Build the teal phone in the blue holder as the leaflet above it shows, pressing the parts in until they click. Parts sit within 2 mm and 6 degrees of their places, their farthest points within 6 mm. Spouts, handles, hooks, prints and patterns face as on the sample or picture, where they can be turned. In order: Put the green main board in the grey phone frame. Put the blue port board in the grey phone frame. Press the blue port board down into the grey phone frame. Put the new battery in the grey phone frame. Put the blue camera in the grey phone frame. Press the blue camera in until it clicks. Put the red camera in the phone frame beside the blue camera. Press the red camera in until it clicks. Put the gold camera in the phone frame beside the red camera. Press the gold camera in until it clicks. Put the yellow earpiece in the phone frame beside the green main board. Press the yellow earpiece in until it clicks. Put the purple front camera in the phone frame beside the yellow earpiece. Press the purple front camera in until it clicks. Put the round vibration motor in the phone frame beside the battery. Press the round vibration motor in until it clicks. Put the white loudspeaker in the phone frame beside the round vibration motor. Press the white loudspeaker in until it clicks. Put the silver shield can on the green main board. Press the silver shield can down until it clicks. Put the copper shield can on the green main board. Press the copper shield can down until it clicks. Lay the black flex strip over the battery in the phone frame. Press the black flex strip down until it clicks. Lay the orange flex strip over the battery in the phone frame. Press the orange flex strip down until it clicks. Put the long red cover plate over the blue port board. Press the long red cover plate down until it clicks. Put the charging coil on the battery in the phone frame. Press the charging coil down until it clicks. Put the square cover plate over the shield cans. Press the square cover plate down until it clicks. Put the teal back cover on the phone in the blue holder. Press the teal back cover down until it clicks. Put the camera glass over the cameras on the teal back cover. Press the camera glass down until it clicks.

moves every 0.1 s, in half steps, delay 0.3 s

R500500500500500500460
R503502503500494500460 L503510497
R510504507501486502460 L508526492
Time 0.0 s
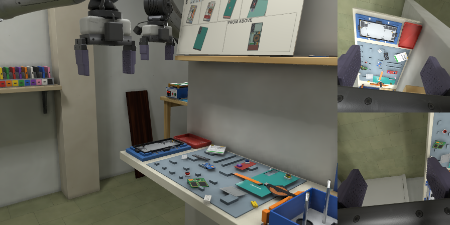C512 R470511399500600500579500562094e389473400 L493505494500600500579500561094e520476569

R519506513500472504460 L504534500
R530510519501456506460 L496530515
R541516528502440510460 L487528530
R550520533502428510460 L481528537
R556522537501418513460 L477530543
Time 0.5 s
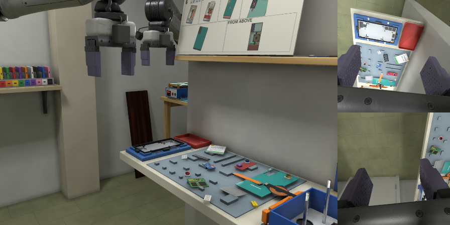C512 R474513401497600500564502577066e394472400 L494512495500600500579500561094e519476572

R557522540501414513460 L477530547
R559522539501414513462 L478528549
R556522537501416513500 L477526547
R550518533502424510500 L482522543
R543514527501436508500 L487516539
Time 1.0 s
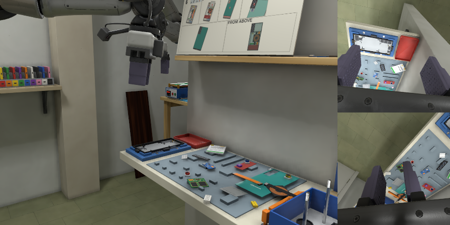C512 R489519411487599495493504600021e415466403 L488520506500600500579500561094e516471583

R532512519501452506500 L491512528
R524508514502468504500 L495508518
R511504506501484502500 L500506509
hold
R500500500 L500500500
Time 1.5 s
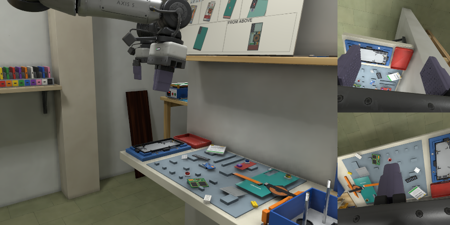C512 R500523418484598488442500581000e428462409 L484524516500600500579500561094e515466590

R500500500500500500500
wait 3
R497500499 B500500501
R497500497500502500500 B500500502
R496500495 B500501503
R493500494 B500501504
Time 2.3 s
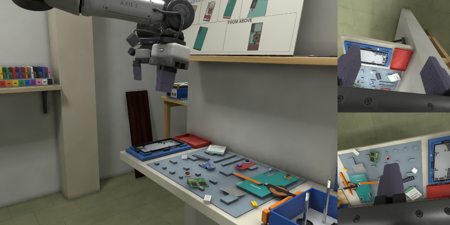C512 R500523418484598488440500580000e429462410 L485524516500600500579500561094e515465591

R493500494500502500500 B500501505
R490500491 B500501505
R489500489500502500500 B500501506
R489500489500504500500 B500501507
R487500490500504500500 B500502509
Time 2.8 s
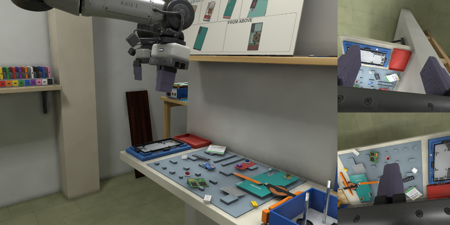C512 R500523418484598488440500580000e429462409 L485524517500600500578500563094e514465593

R487500488500504500500 B500502509
R484500487500504500500 B500502510
R483500483500504500500e484496482 B500502511
R481500484500504500500 B500502512
R480500482500506500500 B500502512
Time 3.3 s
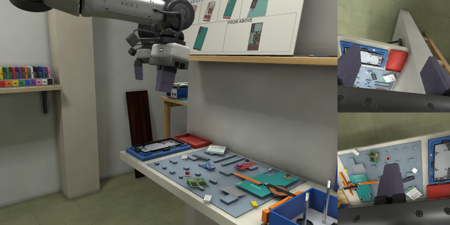C512 R500523418483598488440500580000e429463407 L485524520500600500576500565094e512465596

R479500482500506500500 B501502513
R476500481500506500500 B501503514
R478500478500506500500 B500503515
R475502481501506502500 B500503516
R472500479501506502500 B500503517
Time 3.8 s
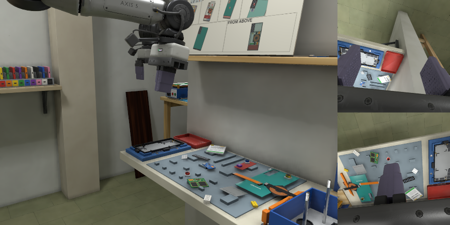C512 R500523418484598487440500580000e430462403 L486524524500600500573500569094e509465602

R472498477500506500500 B501503517
R471500477500508500500 B501504518
R470500475500508500500 B500504518
R467502477500508500500 B501504519
R467500473500508500500 B501504520
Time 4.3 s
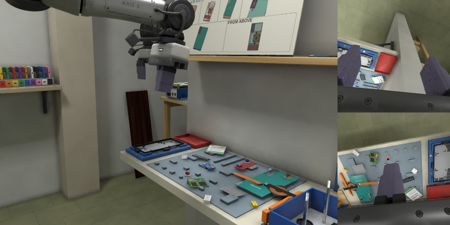C512 R500523418483598488440500580000e431463400 L486524529500600500568500573094e504465608

R469498470500508500500 B501504520
R466502474500508500500 B501504520
R466500470500508500500 B501504521
R462500472500508500500 B501504522
R463500472500510500500 B501504522
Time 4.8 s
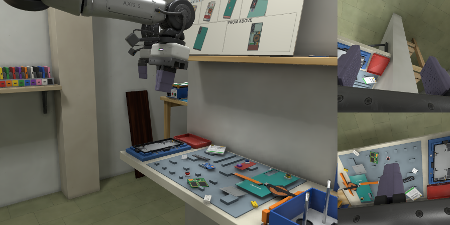C512 R500523418483598488441500580000e432463396 L486524536500600500562500578094e498465616

R462500473500510500500 B501504523
R462500471500508500500 B501505523
R461502470500508502500 B502505523
R461500469500510500500e462490475 B502505523
R462498469500510500500e460488473 B502505524
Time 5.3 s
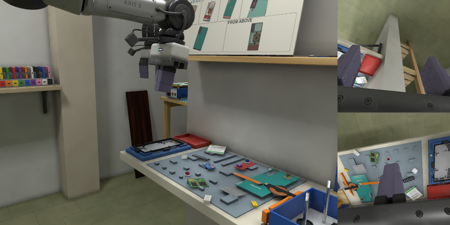C512 R500523418484598488440500580000e433463393 L485524543500600500555500583094e491465623

R456500470500510500500 B502504524
R459502469500510500500 B502504524
R457502469500510500500 B502505525
R458500470500510500500 B502505525
R457500471500510500500 B502505525
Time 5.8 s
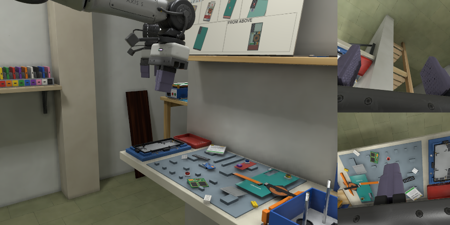C512 R499523418484598488440500580000e436461388 L485524550500600500547500588094e483465631

R455500468500510502500 B502505525
R458500469500510500500 B503504525
R458500471500510500500 B503504525
R457498468500510500500 B502505525
R455500473500510500500 B503505525
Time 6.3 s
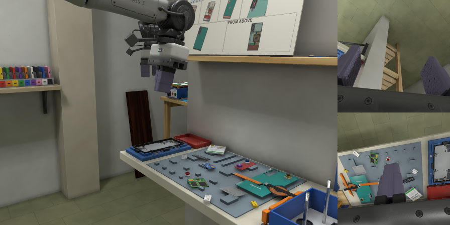C512 R500523418484598488440500580000e438458384 L483524557500600500539500592094e473465637

R455502472500510500500 B503504524
R460498469500510500500 B503504524
R454500472502510502500 B503504524
R459500472500510500500 B503505525
R457500472500510500500 B503504524
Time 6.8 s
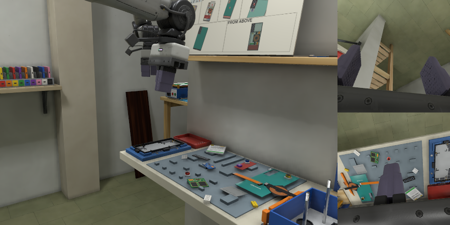C512 R499523418484598488441500580000e441454381 L482524564500600500530500596094e464465643

R457502473500510500500 B503504524
R458500471500510500500 B503504523
R459500476500508500500 B503503523
R462500474500508500500 B503503523
R460500473500508500500 B503504522
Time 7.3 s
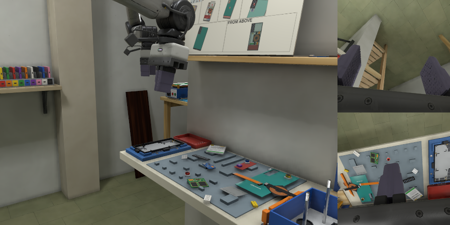C512 R499523418483598488441500581000e446449379 L479524570500600500521500598094e455465647

R460500474500510500500 B503504522
R463500479500510500500 B503503522
R462500475499508502500 B503503521
R464500477500508500500 B503503520
R463500479500508500500 B503502520
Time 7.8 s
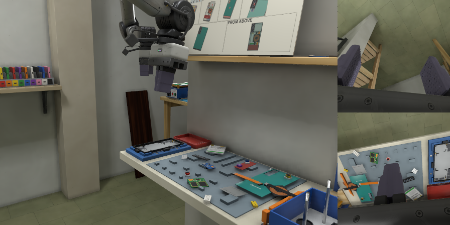C512 R500523418484598488441500581000e451442377 L477524576500600500512500599094e445465650

R466500479500508500500 B503502520
R468500479500508500500 B503503519
R466500482500506500500 B503503518
R468500483502506501500 B503502517
R470500480500506500500 B503502516
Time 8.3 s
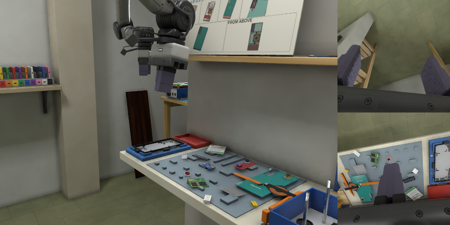C512 R500523418484598487441500581000e457435376 L474524580500600500505500600094e437465652

R472498481500506500500 B502502516
R472500485500506500500 B502502516
R475500484500506500500 B502501515
R477500485500506500500 B502501513
R476500486500506500500 B502502513
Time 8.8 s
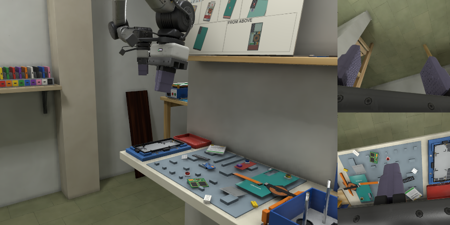C512 R500523418484598488440500580000e463429376 L472524583500600500498500600094e431465653

R477500489500506500500 B502502512
R481500489 B502501511
R481500488499504502500 B502501510
R483500489 B502501510
R484500492500504500500 B501501509
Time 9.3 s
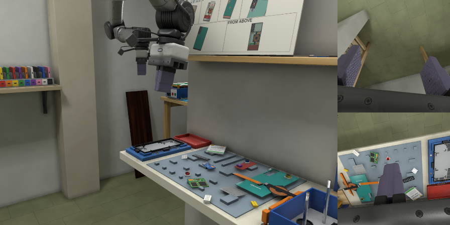C512 R500523418484598488440500580000e468424376 L470524586500600500493500600094e426465653

R487500491 B501501508
R486500493502502501500 B501500507
R492498494500502500500 B501500506
R492500494500502500500 B501501505
R491502496500502500500 B501501504
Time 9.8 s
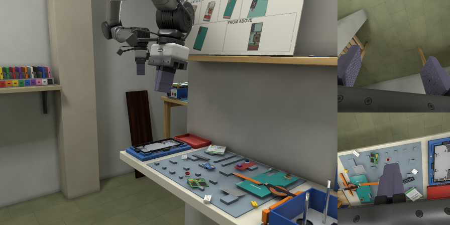C512 R500523418483598488440500580000e473421377 L469524587500600500490500600094e422465653

R493500495500502500500 B501500504
hold
R498500499 B500500501
hold
R498500499
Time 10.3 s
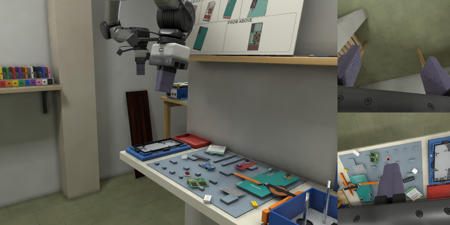C512 R500523418483598487440500580000e475420377 L469524588500600500489500599094e420465653

hold
hold
hold
hold
L500504500
R500498500e498500499 L500510500e500510500
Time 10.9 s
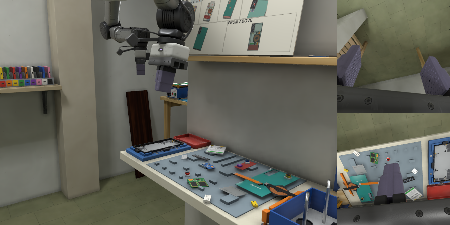C512 R500523418483598488440500580000e475419377 L468524588500600500488500599094e420465653

Re497502498 L500514500e500516500
Re497504498 L500518500e500520500
Re497502498 L500520500e500522500
Re497504498 L500526500e500526500
Re495504497 L500530500e500530500
Re493506495 L500532500e500534500
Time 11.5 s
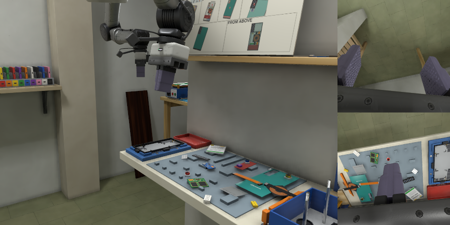C512 R500523418483598488440500580000e474420376 L468528588500600500488500599094e420470652

Re492506497 L500534500e502536501
Re492506497 L500538500e500538500
Re492506497 L500540500e500540500
Re491506499 L500542500e500540500
Re491506499 L500544500e500540500
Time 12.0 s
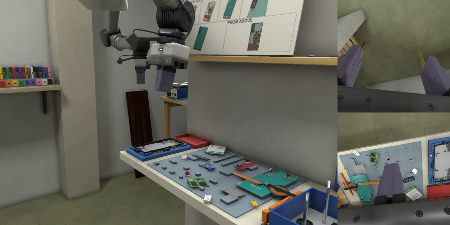C512 R500523418483598488440500580000e472422375 L468537588500600500489500599094e420479653

Re490506500 L500544500e498540499
Re488508499 L500544500e498540499
Re488506499 L500542500e500540500
Re489506502 L500542500e500540500
Re489508502 L500538500e500540500
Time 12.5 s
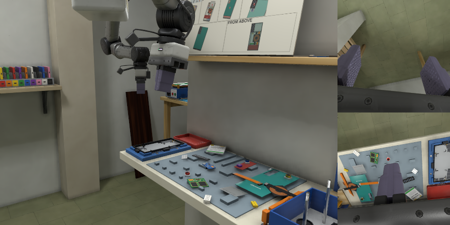C512 R500523418483598488440500580000e470424375 L468549588500600500488500599094e420490652

Re486508502 L500538500e500540500
Re486508502 L500536500e500538500
Re488508504 L500534500e500536503
Re487508505 L500530500e500536503
Re487508505 L500528500e500536503
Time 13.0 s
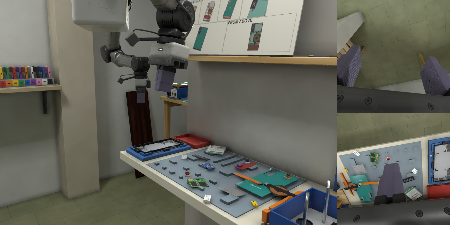C512 R500523418483598488440500580000e466426376 L469560588500600500488500599094e420501652

R500502500e489508505 L500524500e499528502
Re493506503 L500520500e500520500
Re493504503 L500516500e500514500
L500512500e500512500
L500506500
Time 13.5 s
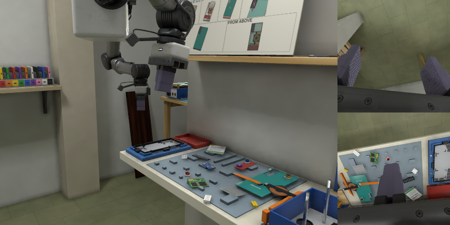C512 R500523418483598488440500580000e463428377 L468568588500600500488500599094e420509653

hold
hold
hold
E496500
E482499
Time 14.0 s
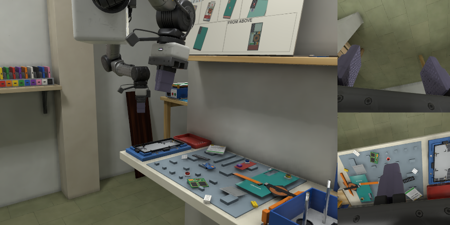C512 R500523418483598488440500580000e462428377 L468570588500600500489500599094e420511653

E457497
E427496
E399494
E374493
E354492
E341491
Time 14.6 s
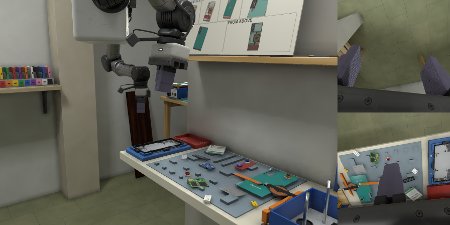C512 R500523418483598488440500580000e462428377 L468570588500600500488500599094e420511653

E336490
E338490
E348491
E364492
E387494
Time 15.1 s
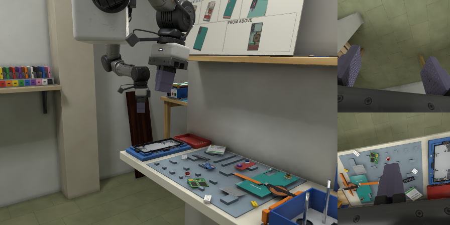C512 R500523418483598488440500580000e462428377 L468570588500600500488500599094e420511653

E415495
E447497
hold
hold
hold
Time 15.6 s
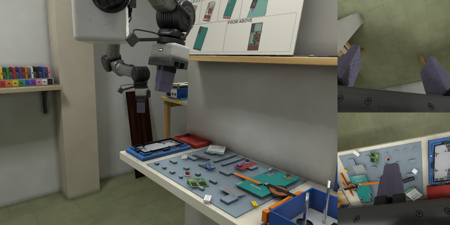C512 R500523418483598488440500580000e462428377 L468570588500600500488500599094e420511653

hold
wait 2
R519510483
R540522466501500498500
R558532452502500496500
R563536446502500496500
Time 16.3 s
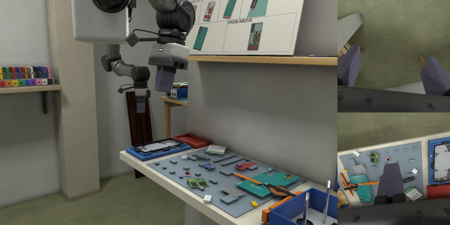C512 R500523417483598488440500580000e463429377 L468570588500600500489500599094e420511653

R556532451504500497500
R541522464
R523512480
hold
hold
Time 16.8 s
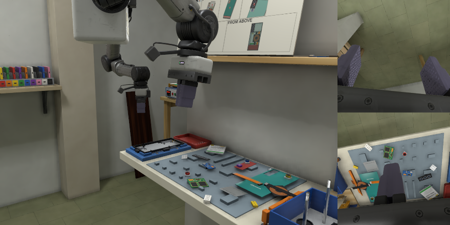C512 R515532405485598490440499580000e467437376 L468570588500600500488500599094e420511653

R500498500
hold
hold
R519510483501500498500
R539522463502500496500
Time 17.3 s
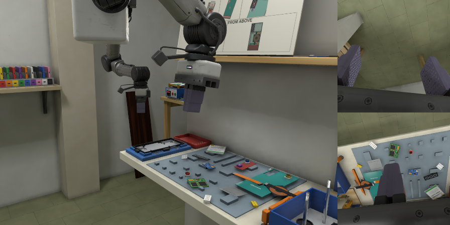C512 R517532403485598490440500580000e467437376 L468570588500600500488500599094e420511653

R554528450502498496500
R561532445502498496500
R556528451502500496500
R542522462
R521512479
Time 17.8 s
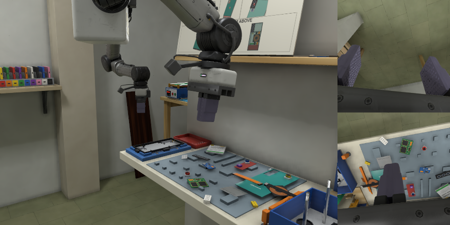C512 R528538393488599491440500580000e470445375 L468570588500600500488500599094e420511653

hold
R500500500
hold
R499502502500500500540
R492514507501504503500
R482530516502510510500
